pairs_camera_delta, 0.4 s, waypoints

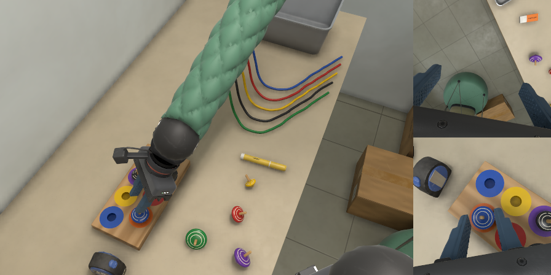R -152 139 834, -45 67 59, -39 -74 55, 34. L 148 260 484, 1 59 81, -39 -74 55, 110. Camera 849, -1 -59 -81

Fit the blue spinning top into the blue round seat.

R: position x=-3 y=+26 z=+26 | L: position x=+0 y=+0 z=+0 rotation rx=+0.0 ry=+0.1 rz=+0.0
